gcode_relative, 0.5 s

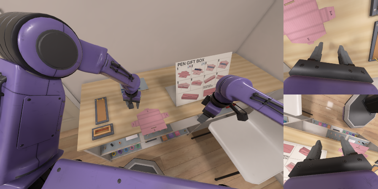R 400 -266 938, -1 -1 -100, -80 60 0, 62. L 462 112 852, 0 0 -100, 2 100 0, 50. Base. Head 8 52. Camera 124 10 1410, 61 9 -79, 14 -99 0

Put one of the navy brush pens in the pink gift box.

T1 G91 G1 X38.3 Y73.4 Z-56.5 A-0.2 B0.0 C39.1 S62.0
T2 G91 G1 X60.0 Y20.4 Z-0.1 A-0.1 B0.0 C42.6 S50.3
